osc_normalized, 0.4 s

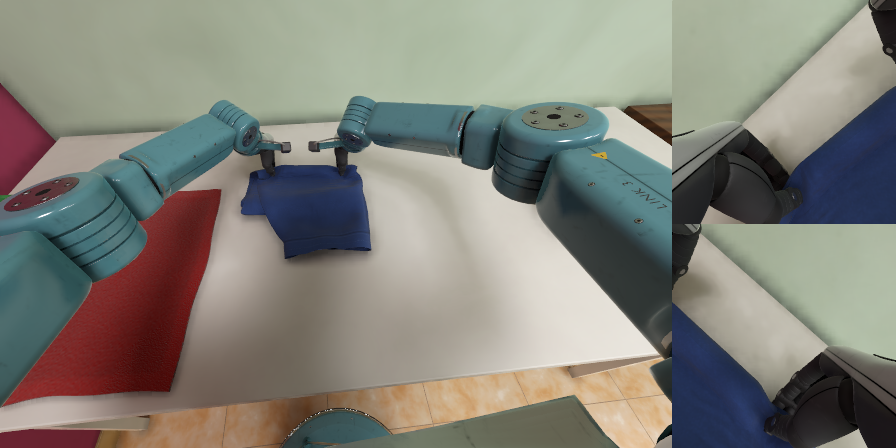R 703 -122 827, 0 4 -100, 99 -12 0, 1, tips 16 39 124, 20 56 126, 5 55 126. L 725 60 828, 0 -3 -100, -99 11 0, 1, tips 18 -42 122, 16 -59 124, 5 -57 124. Base. Head -10 52. Camera 169 -13 1289, 61 -11 -79, -17 -99 0

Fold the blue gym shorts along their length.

[0.006, -0.005, -0.003, 0.001, -0.016, 0.004, 1.00, -0.004, -0.047, 0.030, 0.003, 0.035, 0.019, -0.004, 0.023, 0.006, 0.011, -0.003, -0.007, 0.000, 0.000, 0.000, 1.00, -0.002, 0.024, 0.020, 0.005, -0.015, 0.012, 0.000, 0.000, 0.000, 0.000, 0.000, 0.000, 0.000, 0.000]
